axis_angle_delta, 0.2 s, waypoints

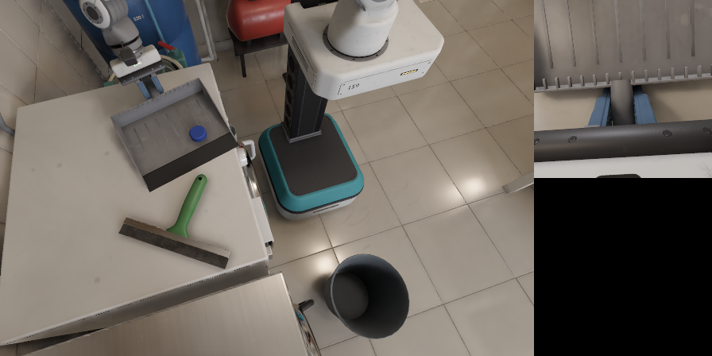R 19 -533 873, 33 9 -94, 24 -97 0, 22. Camera 577 -385 1436, -40 10 -91, 29 96 -2

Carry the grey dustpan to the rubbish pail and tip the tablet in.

position: 0.1 0.1 0.6; rotation: 0.68 0.73 0.06 0.1; gripper: 0.0
